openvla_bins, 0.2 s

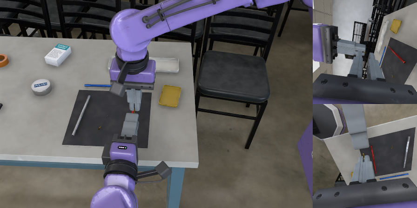R -52 -1 730, -1 68 73, -100 -7 5, 2. L -57 42 705, 10 -72 68, -1 68 73, 16. Camera 693, 1 -68 -73

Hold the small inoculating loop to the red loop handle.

128 128 128 128 128 128 0 128 128 128 128 128 128 43
